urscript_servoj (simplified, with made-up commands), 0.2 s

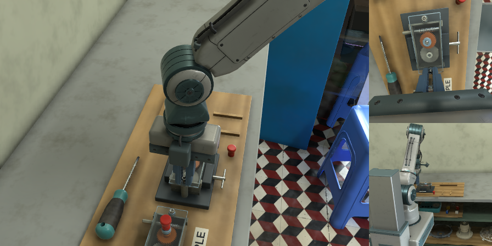R joints 4 36 22 100 -18 46 -70, 574 112 895, 2 1 -100, -99 -11 -2, 8. Torso joints 492. Camera 414 541 1438, 26 -70 -67, -94 -34 -1
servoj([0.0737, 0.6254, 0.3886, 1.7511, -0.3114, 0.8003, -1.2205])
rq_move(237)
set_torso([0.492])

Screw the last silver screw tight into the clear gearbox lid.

servoj([0.0714, 0.6337, 0.3853, 1.7539, -0.3155, 0.7887, -1.2177])
rq_move(255)
